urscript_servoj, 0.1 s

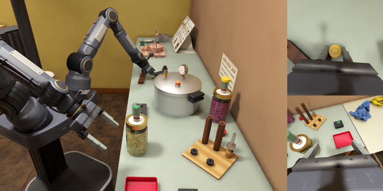R joints -12 13 -8 122 54 -4 105, 522 -167 229, 74 21 -64, 27 -96 0, 110. L joints 88 35 24 102 22 -14 132, 278 705 25, 35 55 -76, 83 -55 -1, 43. Torso joints 491. Base. Camera 888 -599 723, -41 75 -52, 88 48 0
servoj([-0.2131, 0.2315, -0.1430, 2.1286, 0.9449, -0.0714, 1.8293]) # right
rq_move(0) # right
servoj([1.5373, 0.6025, 0.4230, 1.7770, 0.3852, -0.2361, 2.3119]) # left
rq_move(156) # left
set_torso([0.491])
set_base([0.000, 0.000, 0.0000])

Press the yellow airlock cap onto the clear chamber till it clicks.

servoj([-0.2102, 0.2312, -0.1409, 2.1285, 0.9431, -0.0707, 1.8301]) # right
servoj([1.4736, 0.4656, 0.3533, 1.8411, 0.4525, -0.2006, 2.2796]) # left
rq_move(179) # left
set_base([0.000, 0.000, -0.0001])
